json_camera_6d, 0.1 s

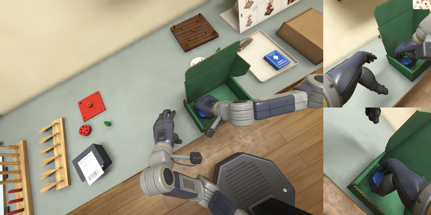R 188 27 665, 18 35 92, -67 -64 38, 38, tips 15 20 124, 21 72 125, 3 74 125, -13 69 122, -27 70 109. L 56 75 566, 39 3 92, 24 96 -14, 96, tips 16 12 123, 21 -106 124, 4 -106 125, -13 -107 122, -28 -103 103. Base. Camera 1484, -18 -35 -92
{"right": {"position": [0.188, 0.027, 0.665], "rotation": [-0.722, 0.681, -0.121, -0.668, -0.641, 0.378], "gripper": 0.038, "thumb": [0.015, 0.020, 0.124], "index": [0.021, 0.072, 0.125], "middle": [0.003, 0.074, 0.125], "ring": [-0.013, 0.069, 0.122], "little": [-0.027, 0.070, 0.109]}, "left": {"position": [0.056, 0.075, 0.566], "rotation": [0.889, -0.274, -0.366, 0.240, 0.961, -0.136], "gripper": 0.096, "thumb": [0.016, 0.012, 0.123], "index": [0.021, -0.106, 0.124], "middle": [0.004, -0.106, 0.125], "ring": [-0.013, -0.107, 0.122], "little": [-0.028, -0.103, 0.103]}, "base": [0.000, 0.000, 0.000]}

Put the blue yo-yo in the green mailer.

{"right": {"position": [0.188, 0.027, 0.665], "rotation": [-0.722, 0.681, -0.121, -0.668, -0.641, 0.378], "gripper": 0.024, "thumb": [0.015, 0.021, 0.124], "index": [0.021, 0.071, 0.125], "middle": [0.003, 0.073, 0.125], "ring": [-0.013, 0.068, 0.122], "little": [-0.027, 0.070, 0.109]}, "left": {"position": [0.056, 0.075, 0.566], "rotation": [0.890, -0.273, -0.365, 0.239, 0.961, -0.137], "gripper": 0.096, "thumb": [0.016, 0.012, 0.123], "index": [0.022, -0.105, 0.124], "middle": [0.004, -0.106, 0.125], "ring": [-0.013, -0.107, 0.122], "little": [-0.028, -0.105, 0.102]}, "base": [0.000, 0.000, 0.000]}
